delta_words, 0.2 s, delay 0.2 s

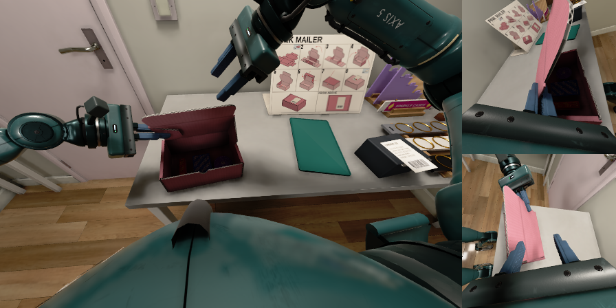R -23 153 334, -65 75 15, -21 -37 91, 58. L -176 272 308, 76 44 48, 17 57 -80, 6. Base. Head -10 49. Camera 419, 0 76 65, 100 0 0

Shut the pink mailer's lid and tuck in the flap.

R left 34 down 27 near 29 tipnear 6 tipright 3 L right 0 tipright 1 close 6 B500500500
